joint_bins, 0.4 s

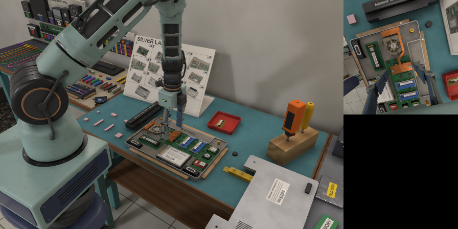R joints 33 51 29 111 -46 30 -56, 470 -74 53, -1 1 -100, 99 -11 -1, 82. Torso joints 444. Base. Camera -277 -503 709, 72 41 -56, 49 -87 -2

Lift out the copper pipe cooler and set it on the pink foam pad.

127 132 125 127 125 125 129 152 128 128 128 128
